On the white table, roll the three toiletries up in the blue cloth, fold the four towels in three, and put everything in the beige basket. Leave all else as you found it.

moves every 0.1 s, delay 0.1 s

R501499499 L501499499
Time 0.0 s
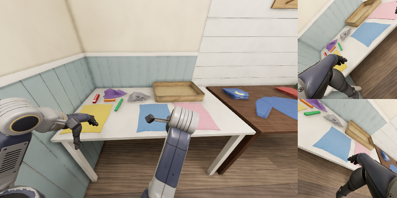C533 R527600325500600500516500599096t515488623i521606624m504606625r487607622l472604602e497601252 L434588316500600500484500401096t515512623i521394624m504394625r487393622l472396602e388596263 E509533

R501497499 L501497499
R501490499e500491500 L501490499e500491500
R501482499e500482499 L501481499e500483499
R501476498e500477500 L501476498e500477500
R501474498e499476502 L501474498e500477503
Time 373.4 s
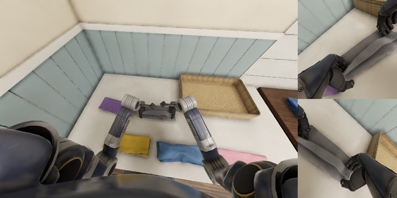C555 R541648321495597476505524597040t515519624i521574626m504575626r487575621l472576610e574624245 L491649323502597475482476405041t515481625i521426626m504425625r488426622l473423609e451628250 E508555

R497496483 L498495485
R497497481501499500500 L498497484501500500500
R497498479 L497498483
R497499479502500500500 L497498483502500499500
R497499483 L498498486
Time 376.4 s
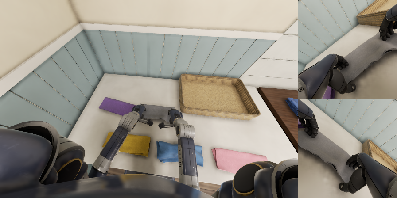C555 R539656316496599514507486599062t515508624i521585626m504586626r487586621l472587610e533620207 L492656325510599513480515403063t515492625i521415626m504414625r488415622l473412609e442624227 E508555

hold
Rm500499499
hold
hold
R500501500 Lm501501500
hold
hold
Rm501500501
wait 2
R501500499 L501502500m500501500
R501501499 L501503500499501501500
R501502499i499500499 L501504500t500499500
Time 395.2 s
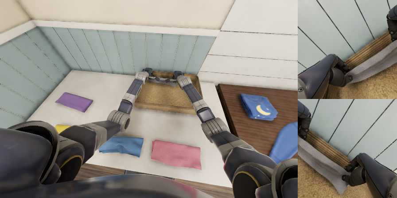C555 R556644400498592539507461592005t515532626i521551626m504552627r487548622l472549609e576606280 L507644408515592536480538410005t516466625i521446627m504448627r487452622l473451609e465610294 E508555

R499501494 L499501494
hold
hold
R500503494499500500500 L499503494499500500500
R499506488498499500500 L498506488498500500500
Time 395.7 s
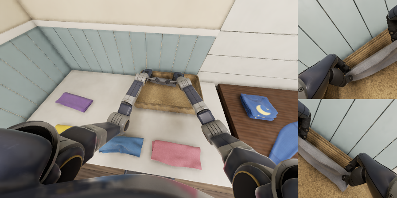C555 R556646397498593537508463593005t515532626i521551626m504552627r487548622l472549609e576608277 L506645405515593535480537409005t516467625i521446627m504448627r487452622l473451609e465612291 E508555

R498507486497499500500 L497507486497500501500
R498506486496500500500 L497507487497500501500
R498508487496500500500 L497508487496500501500
R498508488496500500500 L498507488495500501500
R499504492497500500500 L498504492
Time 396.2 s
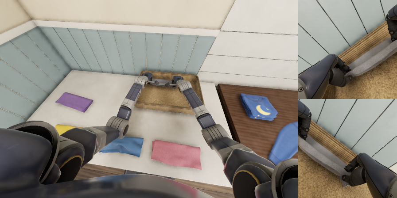C555 R555650390497595531507469595005t515532626i521551626m504551626r487548622l472549609e576611274 L505650398513595528479530407005t516467625i521446627m504448627r487452622l473451609e464615287 E508555

L499501497499500500500
hold
hold
R499499498499500500500 L499499498499500500500t501481494m501507496
R499499496498500501500t501512496i500498499m500501499r499507501l498506501 L499499496t500489496i499503498m500499498r499493501l497493502
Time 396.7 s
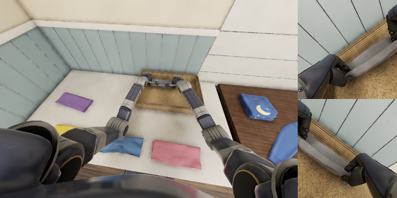C555 R554651389497595530507471595005t515531626i521551626m504551626r487548622l472549609e577611273 L505651398513595527479529407005t516467625i521446627m504448627r487452622l473451609e463615287 E508555

R499499496t500496499i500515501m500514500r499519501l497520502 L498499495499500501500t500506499i500487500m500486500r499481501l497479502
R500499495498500500500t500484499i499524500m500524499r499528500l499526501 L499499495498500501500t499518499i500477499m500476499r500470501l499473501
R499499495t500481499i499522499r501520499l502524499 L499498496498500500500t499521500i500480499r500479500l502477499
R499499496498500500500i499516498m500514499r502509499l503514498 L499499496498500500500i500485499m500487499r501491498
R499499496t500495500i500507499m500507500r501507499l502507498 L499499496t500505499i500494499m500494499r501495498l502494498
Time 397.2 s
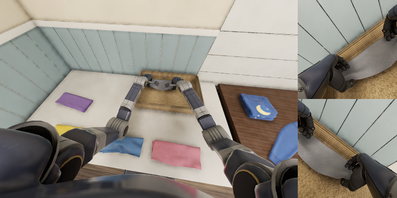C555 R554651387497597526508475596046t515515624i521577626m504576625r487575622l472579610e577612273 L505651396512596523479526406048t515486625i521423626m504423626r487424623l472421610e463616287 E508555

R499498497499500500500 L500499496499500500500t501500500
R499499496498500500500 L500499496498500501500t500499500m500499500r500497500
R499499496498500500500r500501500 L499499496498500501500
R499499496 L499499496498500500500
R499499495498500500500 L499499495
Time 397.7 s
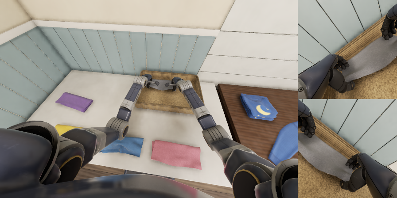C555 R554650386496597523508477597050t515514625i521580625m504579626r487580622l472582609e577611273 L504650394511597521479523405050t515486624i521421625m504421625r487420622l473418609e463616286 E508555

R499499495 L499499496499500500500
R499499496499500501500 L499500496498500501500
R499500496498500501500 L499499496
R500499497498500500500 L500498496499500500500
R499498498
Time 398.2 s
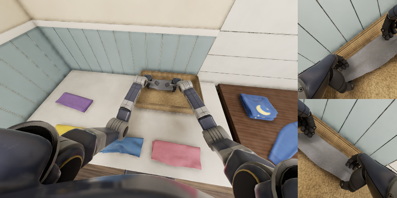C555 R553651384496598520508481598050t515514625i521580625m504579626r487580622l472582609e577612273 L504650392511598518479520404050t515486624i521421625m504421625r487420622l473418609e463616286 E508555

hold
hold
hold
R500491496 L497491497
R500481493e506498500 L495481494
R499473490e507498500 L495474490499500500500
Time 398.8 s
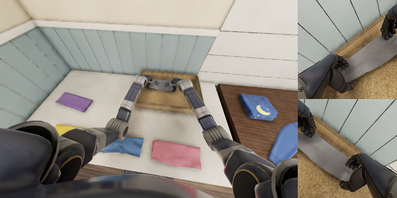C555 R553649383496598519508481598050t515514625i521580625m504579626r487580622l472582609e577612272 L504649391511598517479519404050t515486624i521421625m504421625r487420622l473418609e463616286 E508555

R498469487e505499500 L496470487
R497469483499501500500e504499498 L497469484
R496471480 L497470481499501500500
R496472479499500500500 L497471479498501501500
R496473478498499500500 L496473478
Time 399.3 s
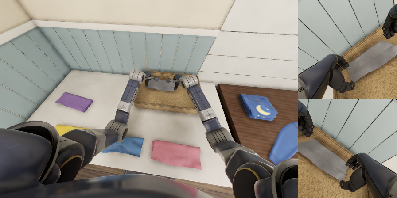C555 R552633375496598519509481598050t515514625i521580625m504579626r487580622l472582609e580612270 L502633384511598516478518404050t515486624i521421625m504421625r487420622l473418609e462618284 E508555

R496475476 L496475476499500500500
R495477474 L496477474
R495480475499500500500 L496480475499500500500
R496484477 L496484477
R497488481 L497488481498500501500
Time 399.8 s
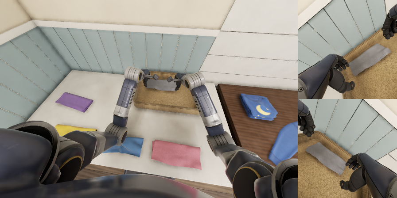C555 R550620362496598517508483598050t515514625i521580625m504579626r487580622l472582609e581614267 L499620371511598515478517404050t515486624i521421625m504421625r487420622l473418609e462619281 E508555

R498492486499500500500 L498492486
R499496493 L499495493
R499498497
R499499499
hold
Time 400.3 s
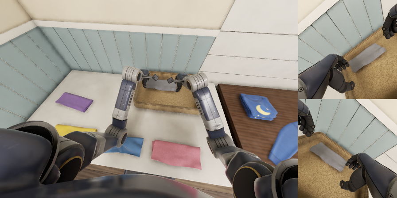C555 R549616356496599516508484598050t515514625i521580625m504579626r487580622l472582609e581615266 L498616365510599513478515404050t515486624i521421625m504421625r487420622l473418609e462620280 E508555

hold
hold
B500502500
B499507500
B497515500
